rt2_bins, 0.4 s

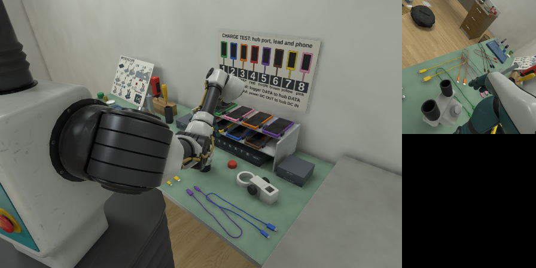R 579 -58 938, 0 0 -100, 1 100 0, 96, tips 15 -10 124, 21 102 125, 4 103 126, -13 104 122, -28 102 103. Base. Camera -192 -384 1442, 78 35 -52, 39 -92 -4

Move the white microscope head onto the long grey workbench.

0 130 129 121 128 128 127 29 128 134 129 128 125 128 128 125 128 128 124 128 128 123 130 128 128 128
